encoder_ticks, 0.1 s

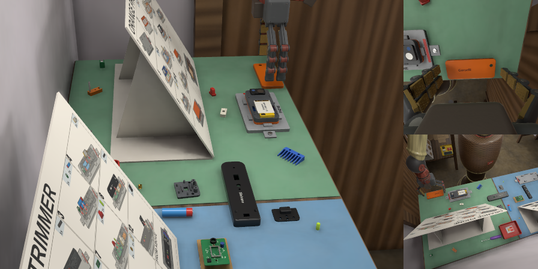R joints 66 30 36 81 0 33 -53, 271 -545 827, 0 1 -100, -23 -97 0, 131. Torso joints 250. Base. Camera 839 571 1418, -29 -80 -53, -94 33 2
2802,2384,2459,2969,2050,2428,1441,131,250,0,0,2048

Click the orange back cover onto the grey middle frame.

2802,2400,2463,2961,2050,2417,1441,131,250,0,0,2048
